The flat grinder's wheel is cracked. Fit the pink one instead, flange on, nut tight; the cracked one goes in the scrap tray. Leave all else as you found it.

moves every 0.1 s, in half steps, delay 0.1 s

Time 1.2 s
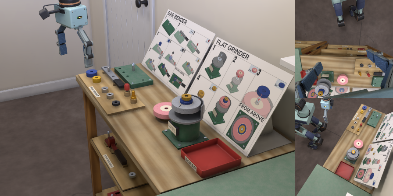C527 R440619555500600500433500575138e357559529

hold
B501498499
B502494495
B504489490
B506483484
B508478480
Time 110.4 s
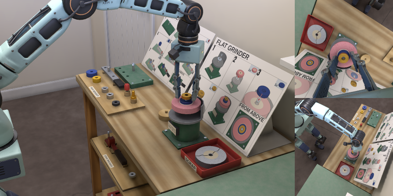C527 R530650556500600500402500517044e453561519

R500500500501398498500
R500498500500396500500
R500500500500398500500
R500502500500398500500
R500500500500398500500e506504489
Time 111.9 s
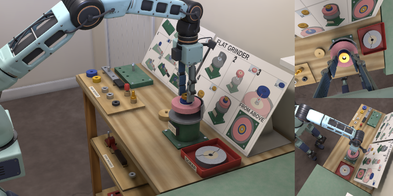C527 R531649556500600500543500410044e458563509

R500500500500500500477
hold
hold
hold
hold
hold
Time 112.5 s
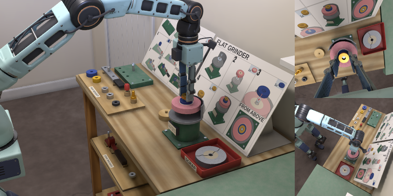C527 R531649555500600500543500410032e458563509

R499500502500506500500
R499500502500532500500
R499500502502560501500
R499500502501586503500
R499500502499600502500
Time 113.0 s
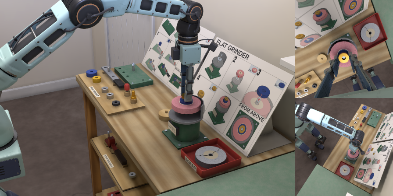C527 R531649556500600500503500400032e457562511

R499500502500608500500
R499500502500608500500
R499500502500610500500
R499500502500610500500
R499500502499610502500
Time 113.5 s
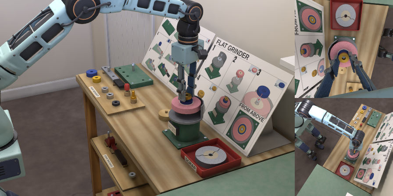C527 R531650556500600500415500447032e454561516

R498500499499608502500
R498500499500610500500
R497500501500610500500
R497500501501610503500
R497500501501610503500
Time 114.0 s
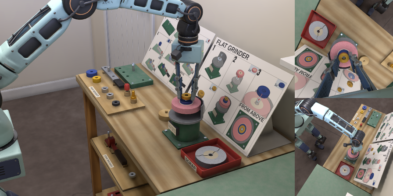C527 R531650556500600500411500546032e452560521

R497500501499610502500
R497500501499608502500
R497500501499610502500
R497500501500608500500
R497500501502608501500
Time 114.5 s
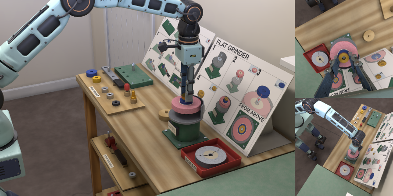C527 R531650556501600500496500600032e450561526

R497500501502608501500
R497500501501610503500
R497500501501612503500
R497500501500610500500
R497500501500610500500e489508528
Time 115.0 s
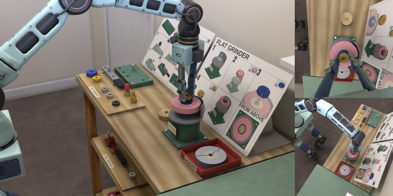C527 R531650555500600500584500555032e448562531

R497500501499610502500
R497500501499612502500
R497500501500608500500
R497500501500608500500
R497500501499608502500
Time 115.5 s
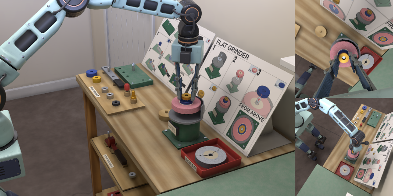C527 R531650555501600500589500455032e446565538

R499500502499606502500
R499500502500594500500
R499500502500576500500
R499500502502544501500
hold
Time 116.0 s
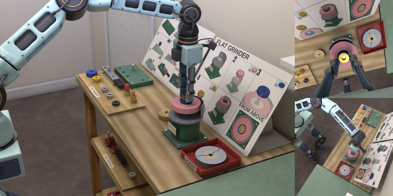C527 R531650556500600500534500406032e445567541

hold
R499500502500500500512
hold
hold
hold
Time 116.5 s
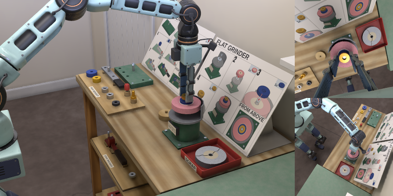C527 R531650556501600500533500405044e444567541

R501500498500494500500
R501500498500468500500
R499500497500440500500
R501500498500416500500
R500500500500400500500
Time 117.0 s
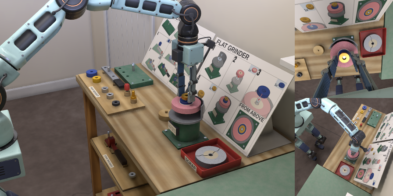C527 R531650556500600500568500426044e445566539

R500500500500392500500
R500500500500394500500
R500500500500392500500
R500500500500390500500
R501500498500392500500
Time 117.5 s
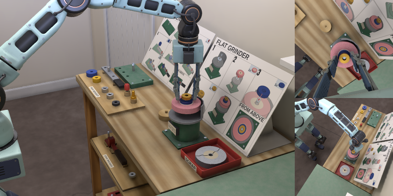C527 R531650556500600500598500520044e447563534

R500500500500392500500e504494487
R500500500501392498500
R499500502500392500500
R500500500500392500500
R500500500500394500500
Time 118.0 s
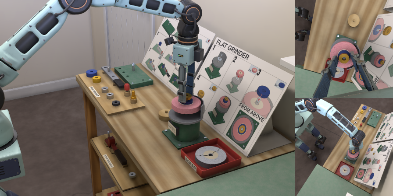C527 R531650556500600500533500594044e449562529

R500498500500394500500
R500500500500392500500
R500502500500392500500
R500500500500392500500
R500500500500394500500
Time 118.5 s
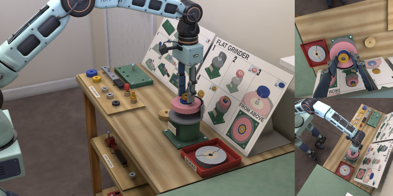C527 R531650556500600500437500578044e451561523

R500500500500392500500
R500500500500392500500
R500500500500390500500
R500500500500390500500
R500500500501392498500
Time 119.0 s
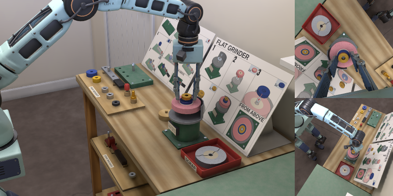C527 R531650556500600500401500485044e454561518

R501500498501392498500
R501500498500392500500
R500500500500392500500
R500500500500392500500
R500500500500392500500
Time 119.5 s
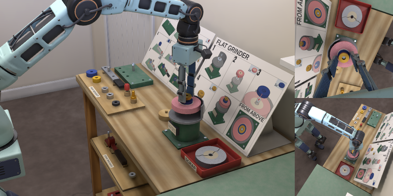C527 R531650556500600500461500408044e456562512

R499500502500394500500
R500500500500410500500
R500500500500426500500
R500500500500458500500
hold
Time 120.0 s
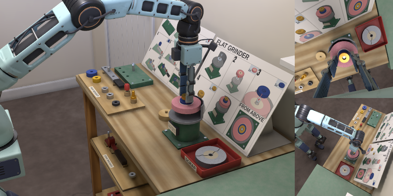C527 R531650556500600500535500406044e459563509

hold
R500500500502500501478
hold
hold
hold
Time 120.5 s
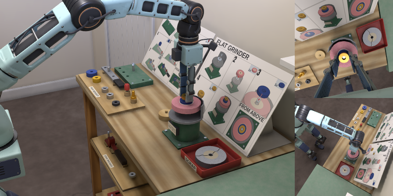C527 R531650555500600500535500406033e459563508

hold
hold
R499500502500506500500
R499500502500530500500
R499500502500556500500
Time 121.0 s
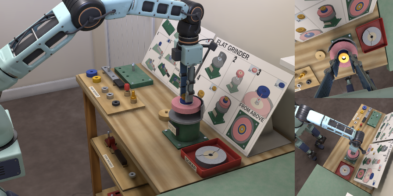C527 R531650555500600500526500403032e458563509

R499500502500580500500
R499500502500598500500
R499500502500602500500e487492525
R499500502499604502500
R499500502499604502500
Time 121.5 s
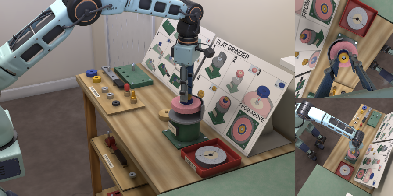C527 R531650556500600500442500419032e456561514

R500500500500604500500
R500500500500604500500
R500500500499604502500
R498500499499604502500
R497500501499602502500
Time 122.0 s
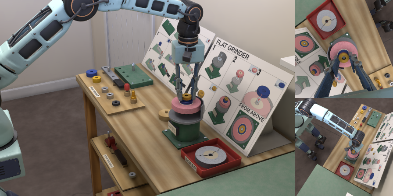C527 R531650556500600500400500504032e453560519

R497500501499604502500
R497500501499604502500
R497500501499602502500
R497500501501602503500
R497500501501604503500
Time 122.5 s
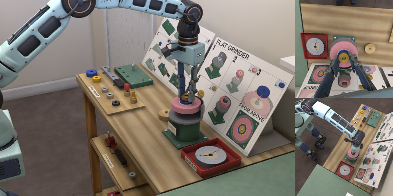C527 R531650556500600500448500586032e451561524

R497500501499604502500
R497500501500602500500
R497500501502604501500
R497500501502604501500
R497500501501606503500
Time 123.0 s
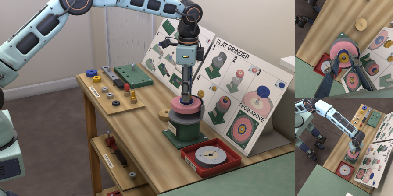C527 R531650555500600500543500590032e449562529

R497500501501604503500
R497500501500602500500
R497500503500602500500
R497500501500604500500
R497500501499604502500e491512527
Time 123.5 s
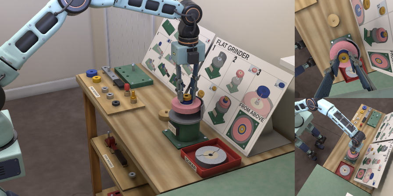C527 R531650555500600500599500515032e447563534

R499500502499606502500
R499500502500604500500
R499500502500600500500
R499500502499588502500
R499500502500576500500
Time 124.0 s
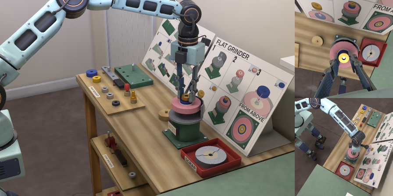C527 R531650556500600500570500429032e445566539

R498500499500572500500
R497500501500566500500
R497500501499540502500
hold
R497500501502506501500
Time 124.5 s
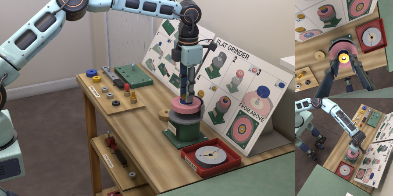C527 R531650556500600500534500406032e445568541

hold
hold
R497500501500502500518
hold
hold
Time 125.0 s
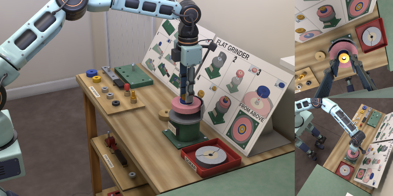C527 R530650556501600500532500405042e444567542

hold
R501496498500500500506
R501476498
R501452498500500500513
R493430496
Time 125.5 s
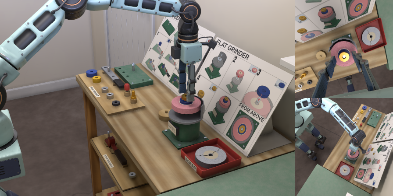C527 R531645556501600500532500405062e444566540

R482420492499500502521
R458430482
R438448471500500500520
R425468467
R425484465499500502511
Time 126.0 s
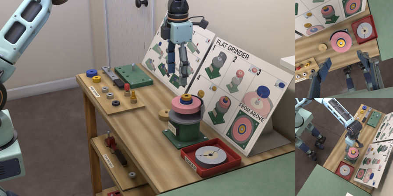C527 R518629550501600501532500405094e431551537

R440494472
R456496479
R478498491
hold
R500502500
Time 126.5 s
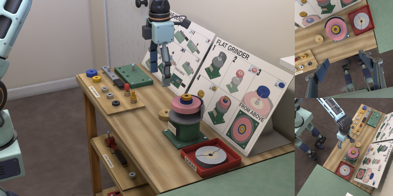C527 R508628545500600500532500405100e422544534

hold
hold
hold
hold
hold
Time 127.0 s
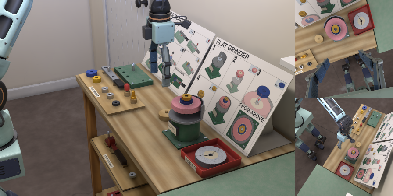C527 R508628545500600500532500405100e422544534

hold
hold
hold
hold
hold
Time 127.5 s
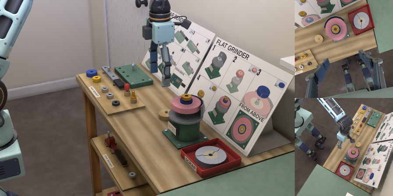C527 R508628545500600500532500405100e422544534

done
